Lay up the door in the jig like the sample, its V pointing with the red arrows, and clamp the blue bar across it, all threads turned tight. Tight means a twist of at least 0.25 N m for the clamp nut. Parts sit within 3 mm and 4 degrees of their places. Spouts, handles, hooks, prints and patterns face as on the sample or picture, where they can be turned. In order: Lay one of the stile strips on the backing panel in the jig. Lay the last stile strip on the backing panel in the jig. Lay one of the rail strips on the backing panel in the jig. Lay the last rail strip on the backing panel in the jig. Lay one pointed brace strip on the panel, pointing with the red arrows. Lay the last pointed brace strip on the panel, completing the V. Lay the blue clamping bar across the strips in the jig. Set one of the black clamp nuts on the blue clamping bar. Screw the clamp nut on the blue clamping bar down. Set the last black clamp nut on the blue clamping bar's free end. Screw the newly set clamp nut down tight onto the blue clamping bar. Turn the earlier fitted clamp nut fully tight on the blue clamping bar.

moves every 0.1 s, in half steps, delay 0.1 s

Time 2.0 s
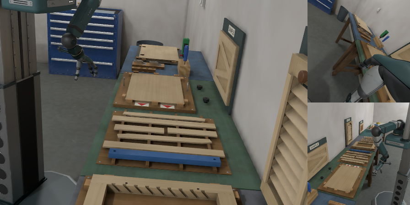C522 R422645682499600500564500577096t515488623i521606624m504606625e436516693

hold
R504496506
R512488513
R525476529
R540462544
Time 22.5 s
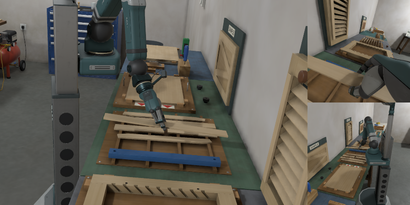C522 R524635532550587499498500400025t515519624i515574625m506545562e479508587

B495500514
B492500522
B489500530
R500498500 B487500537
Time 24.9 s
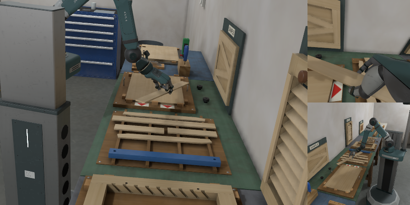C522 R526635626524586544588500453025t515519624i515574625m506545562e457508611

B480498556
B482498550
B484499543
R500500500 B486499537
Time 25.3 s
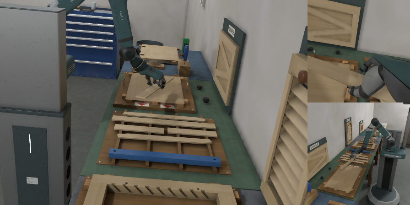C522 R517635639515587548595500469025t515519624i515574625m506545562e451508612

B489499532
R500500500 B492499525
B494499517
R503500499 B497499510
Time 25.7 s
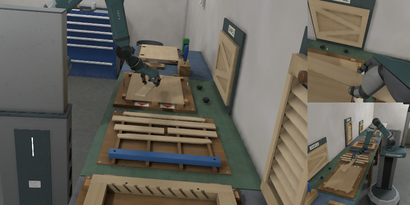C522 R511635645511587549598500479025t515519624i515574625m506545562e449508612

R501498498
hold
hold
R500500500
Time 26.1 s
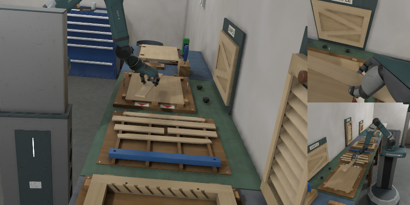C522 R510635646510587549598500480025t515519624i515574625m506545562e448508612

hold
hold
hold
hold
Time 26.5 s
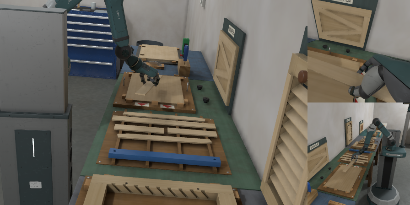C522 R510635646510587549598500480025t515519624i515574625m506545562e448508612

R508500512500498500500 B500500500
R519500527500496500500
R539500548500494500500
R553498567500492500500
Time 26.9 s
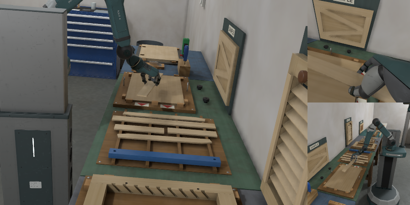C522 R512635649509587549598500482025t515519624i515574625m506545562e449509613

R560498580500490500500
R564498586500490500500
R566498587501492498500
R566498587501492498500
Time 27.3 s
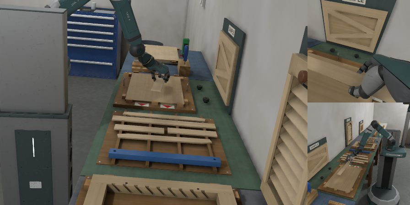C522 R524635666505587549599500489025t515519624i515574625m506545562e452515620

R566498587501492498500
R566500587501492498500
R565506584501494498500
R563516579500494500500
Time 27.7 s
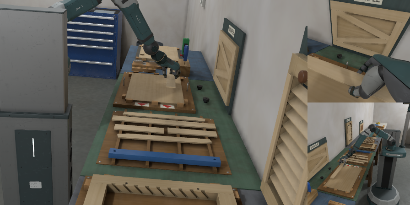C522 R539635685502587550600500495025t515519624i515574625m506545562e458526627

R547544560
R528568537503498499500
R513562516
R505542504
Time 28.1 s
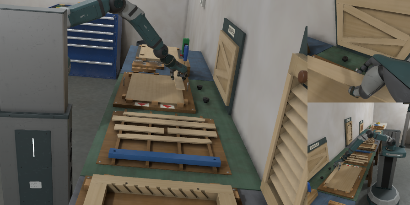C522 R549644699500587550600501498025t515519624i515574625m506545562e463543634

R501520498
hold
hold
hold
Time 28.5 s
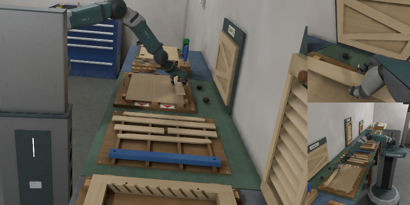C522 R550650699501586550600500498025t515519624i515574625m506545562e465548635

R500506500
R501514503
R501516503
R499516502
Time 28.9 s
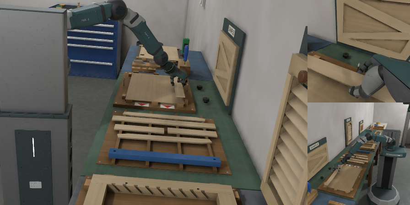C522 R550651699501586550600500498025t515519624i515574625m506545562e465549635

R499514502
R499512502
R500508504501500503500
R500502506
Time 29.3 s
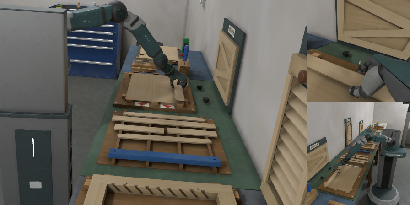C522 R550655700501586550600500498025t515519624i515574625m506545562e465552635

hold
R501500503500500500500
hold
hold
R500500500
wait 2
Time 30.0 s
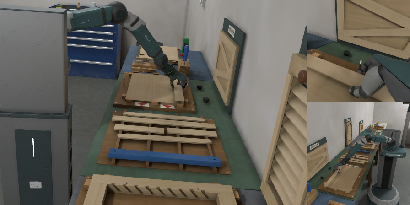C522 R550655700500586550600501498025t514519624i515574625m506545562e465552636

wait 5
Rt501511499i502488498
Rt500505499i501494499
Rt500499500i500501500
Rt500498500i500502500
Rt500496500i500504500
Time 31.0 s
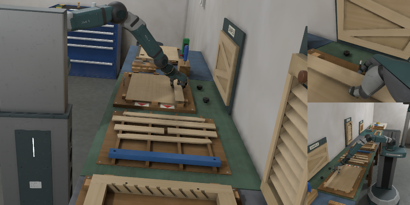C522 R550655700500586551600501498026t514518624i515575625m506545562e465552636

Rt500497500
Ri500502500
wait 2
R503500499t500499500
R509502499
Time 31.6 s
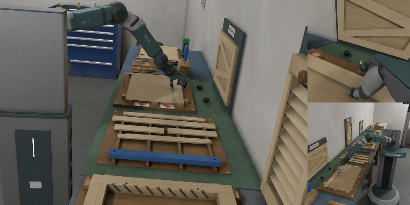C522 R550655701500586551600501498031t514515624i515578625m506545562e465552636

R511502500501500498500
R509502499
hold
R503502499t500502500
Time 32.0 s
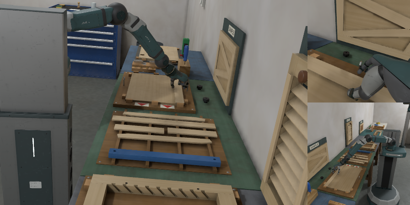C522 R551655701501586551600500498033t515513624i515578625m506545562e466554636

R500500500t499502500
R496498500
R494490500t499502500
R496476499m500500501
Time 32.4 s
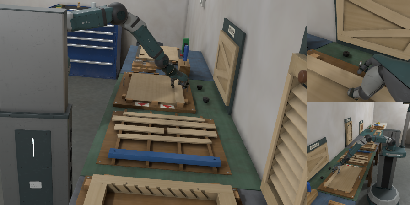C522 R551655701501586551600500498032t514515624i515578625m506545562e466553636

R496454494m500499505
R495430485500502500500t501499500i500501500m500498507
R488430461502506501500t501498500i500503500m500498508
R478450431502510501500m500500506
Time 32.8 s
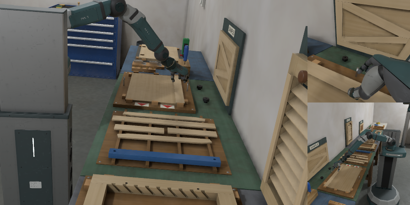C522 R550643698502586551600500497031t514515624i515579625m506543568e464545634

R472474409502512501500m500501505
R467490400503514499500t500499500
R466498398504516500500
R468500399504516500500
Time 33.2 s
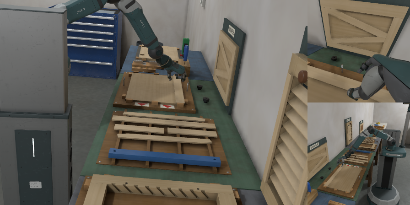C522 R544638678507585553599500487034t515513624i515581625m506544574e461530626

R468502397503516499500
R468502397503516499500
R468502397504518501500
R468500397504520500500
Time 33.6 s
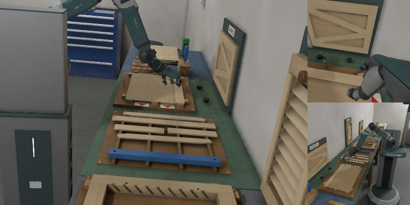C522 R537638656515583554597499474034t515513624i515581625m506544574e459521617

R468500397503520499500
R468500397503520499500
R468502399503520499500
R468502399503522499500
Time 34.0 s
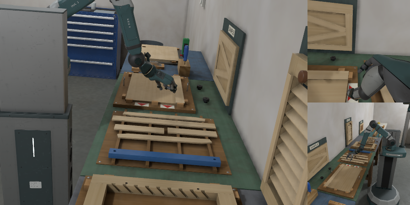C522 R530638634524581554592500460034t515513624i515581625m506544574e458516608

R468500397503524499500
R468500397503524499500
R469500401503524497500
R469500406503524497500
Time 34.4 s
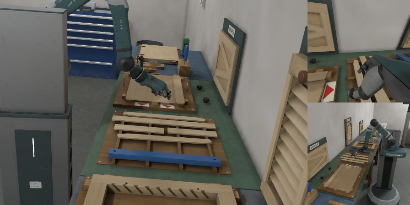C522 R523638612534579551583500445034t515513624i515581625m506544574e457513598

R477500424503518499500
R485500446500512500500
R492502471500506500500
hold
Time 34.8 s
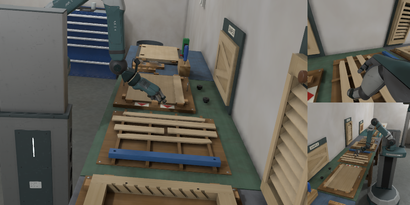C522 R519638598541578548576500435034t515513624i515581625m506544574e456512590

R500500496
R501500498500500500500
hold
R500500500 B503500497
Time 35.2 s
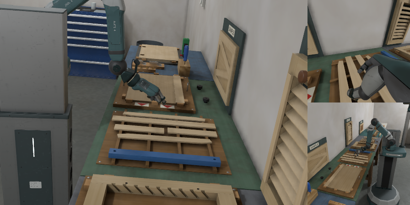C522 R519638597541578547576500434034t515513624i515581625m506544574e457513589

B510500489
B520500477
B530499466
R499500502 B539498455
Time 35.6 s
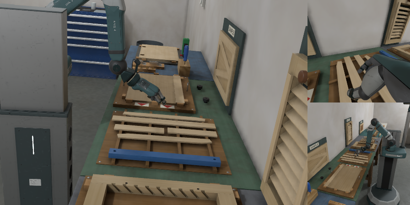C522 R519638597543578545572500431034t515513624i515581625m506544574e457513592

R500500500 B547498447
B554497441
R500500500 B559497433
B563496428
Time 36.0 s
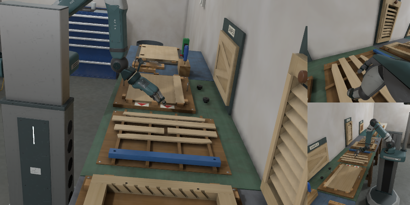C522 R521638597551578537559500420034t515513624i515581625m506544574e458512602

R501500498 B566495425
R501500498500500500500 B568495423
B567495425
B565495427
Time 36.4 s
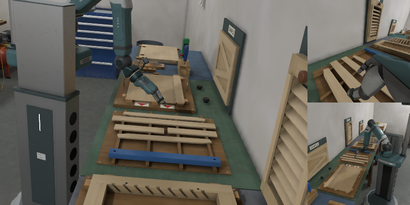C522 R522638597558578524539500408034t515513624i515581625m506544574e462512616

B562496431
B557496437
B550497443
R501500498 B543497451
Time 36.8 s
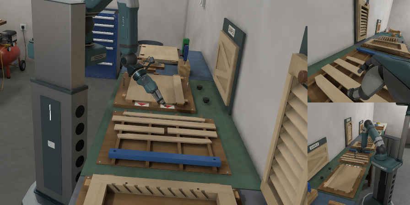C522 R524638597562578511519500402034t515513624i515581625m506544574e470512628

B535498461
R500500500 B526499472
R500500500 B516499484
R500500500 B506499492
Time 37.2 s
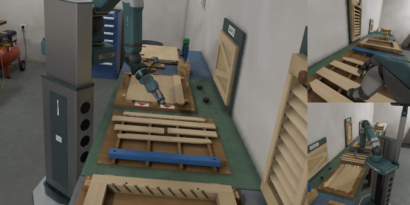C522 R526638597562578505508500400034t515513624i515581625m506544574e475512635

hold
hold
hold
hold
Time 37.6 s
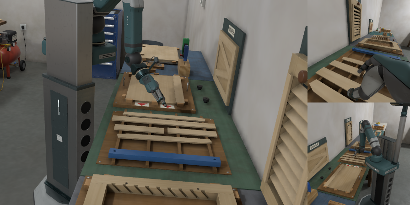C522 R526638597563578505508500400034t515513624i515581625m506544574e476512636

hold
hold
hold
hold
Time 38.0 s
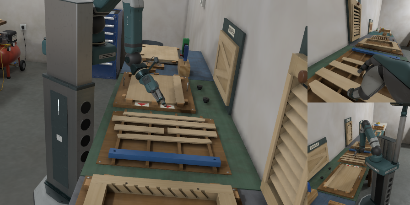C522 R526638597563578505508500400034t515513624i515581625m506544574e476512635

R500502496501502498500 B500500500
R499504491500506494500
R498516484500510489500
R497530480499512487500
R499548482500510489500
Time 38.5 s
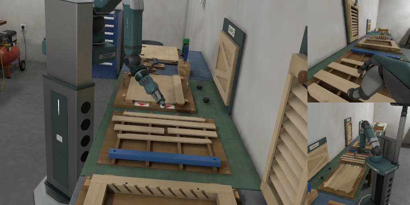C522 R525639595566575502504500400034t515513624i515581625m506544574e477515633

R498558488501506492500
R499548493
R499530497
R498512499
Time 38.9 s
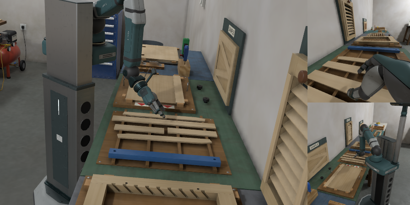C522 R526650592571571499499500400034t515513624i515581625m506544574e482527626

hold
R498500499500500500500
hold
R500502500i500499500
R499510502
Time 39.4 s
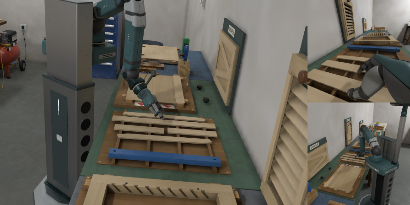C522 R525651592571571499499500400034t515513624i515581625m506544574e483528625

R499520502
R500530500
R501534498
R498530499
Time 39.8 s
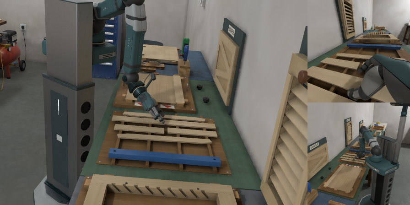C522 R525656592571571499499500400034t515513624i515580625m506544574e484532623

R498522499
hold
R500504500
Rt500506500i500494500
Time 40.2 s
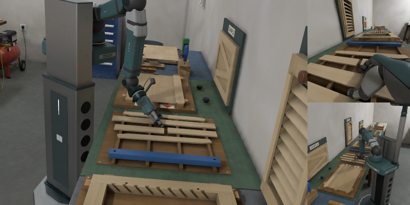C522 R525660592571571499498500400034t515513624i515580625m506544574e486537622

Rt500502500i500498500
Rt500506500i501494500m500500499
Rt500510499i501490499m500500497
Rt500504500i500495500m500500501
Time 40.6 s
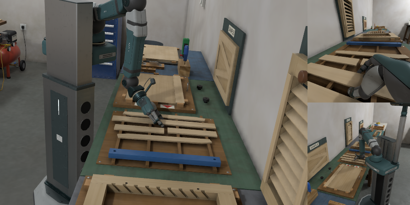C522 R525660592571571499499500400027t515517624i515576625m506544574e486537621

Rt500501500i500499500m500500501
Rt501505499i501495499m500499500
Rt501510498i501490498m500500497
Rt501511498i501489498
Rt501512498i501488498m500500497
Rm500500497
Rm500500497
Rm500500497
R499496502
R499486502m500500497
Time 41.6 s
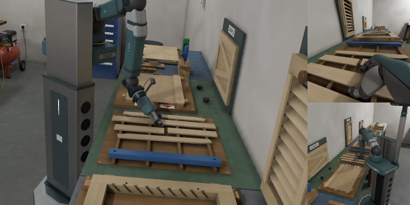C522 R525660592571571499499500400025t515519624i515574625m506544568e486537621

R500472500
R500448500
R500426500m500501498
R500416500
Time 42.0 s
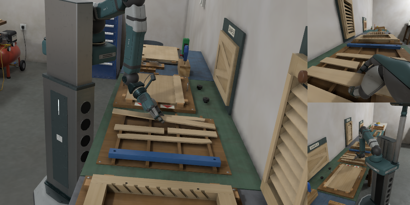C522 R525654592571571499499500400025t515519624i515574625m506544565e484531624

R500418500
R499438502
R499460502
R502480501
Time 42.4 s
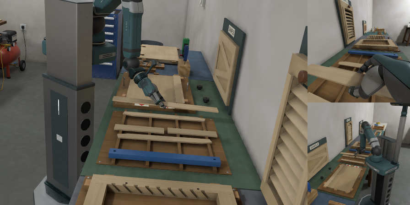C522 R525638592571571499498500400025t515519624i515574625m506545563e476516632

R503492499
hold
hold
B499500501
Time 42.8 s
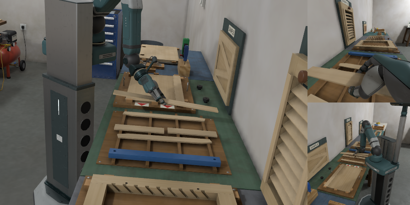C522 R525635592571571499498500400025t515519624i515574625m506545563e475513633

B495500507
B486500517
R498500499 B476499529
R498500499 B466499540
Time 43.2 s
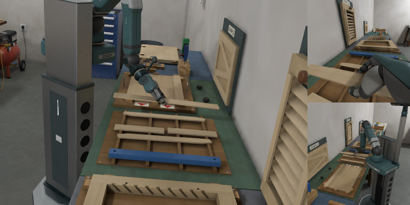C522 R526635593571571501501500400025t515519624i515574625m506545563e474513633

B457498550
B450498559
B445497566
R500500500 B441496572
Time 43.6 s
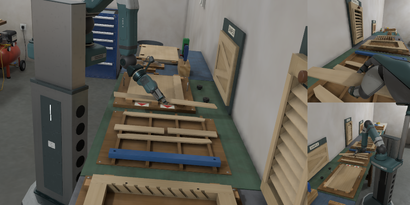C522 R526635594570571512516500401025t515519624i515574625m506545563e469514626

B439496575
B439496574
B440496574
R501500503 B442496572
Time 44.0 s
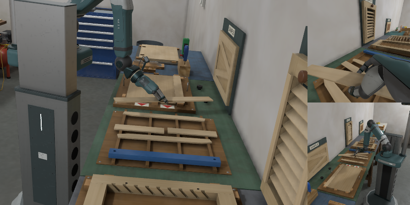C522 R525635596565571527538500407025t515519624i515574625m506545563e463514615

B447496565
B453497557
B460498547
B469498537
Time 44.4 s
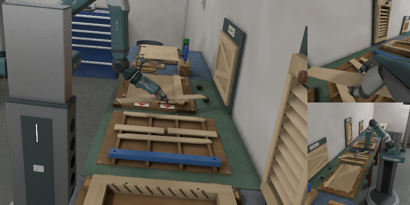C522 R524635599559571540556500417025t515519624i515574625m506545563e460514604

R500498500 B479499526
B489499513
R500500500
hold
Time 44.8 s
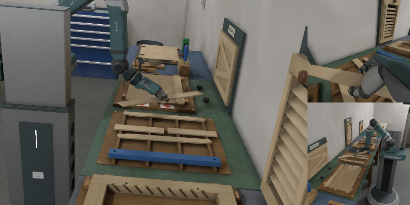C522 R524635599555571544563500422025t515519624i515574625m506545563e459513599

hold
hold
hold
hold
